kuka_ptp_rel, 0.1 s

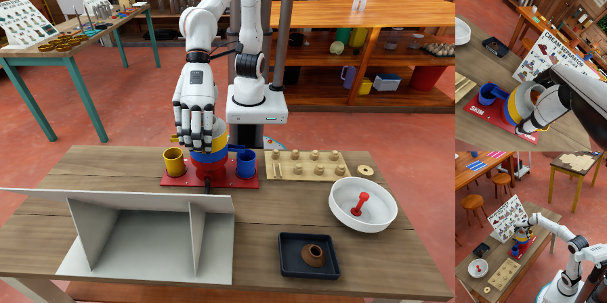R joints 22 -2 112 11 43 -45, 591 -135 908, 0 1 -100, 100 -1 0, 116, tips 21 -3 178, 29 135 179, 6 133 178, -17 134 173, -39 136 152. Torso joints 330. Camera 1170 -40 1328, -76 -5 -65, -5 100 -2

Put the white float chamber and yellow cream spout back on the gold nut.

GRIP(105.5)
